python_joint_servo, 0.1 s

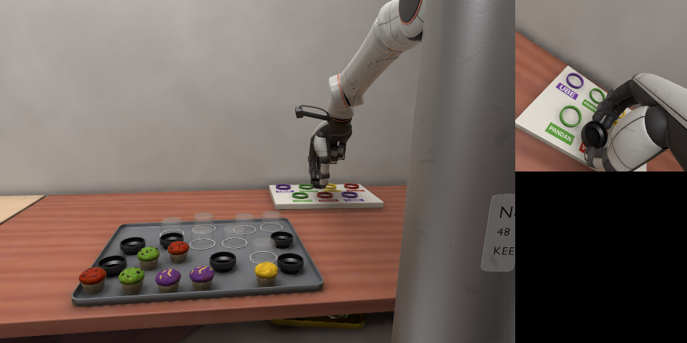R joints -5 31 80 -10 35 -8, 809 87 891, 2 0 -100, 100 7 2, 44, tips 21 35 177, 34 101 178, 9 100 178, -14 60 82, -31 59 74. Torso joints 391. Base. Camera -215 249 1143, 97 2 -22, 3 -100 0
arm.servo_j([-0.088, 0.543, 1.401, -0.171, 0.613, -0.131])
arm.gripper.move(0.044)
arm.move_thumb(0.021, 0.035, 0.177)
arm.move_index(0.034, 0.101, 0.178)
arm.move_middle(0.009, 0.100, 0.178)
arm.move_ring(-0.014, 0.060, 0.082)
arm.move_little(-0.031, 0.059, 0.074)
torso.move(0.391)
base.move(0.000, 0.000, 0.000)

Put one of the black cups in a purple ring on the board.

arm.servo_j([-0.012, 0.600, 1.322, -0.093, 0.634, -0.268])
arm.gripper.move(0.029)
arm.move_thumb(0.022, 0.041, 0.176)
arm.move_index(0.034, 0.096, 0.177)
arm.move_middle(0.009, 0.098, 0.177)
arm.move_ring(-0.014, 0.059, 0.082)
arm.move_little(-0.030, 0.058, 0.075)
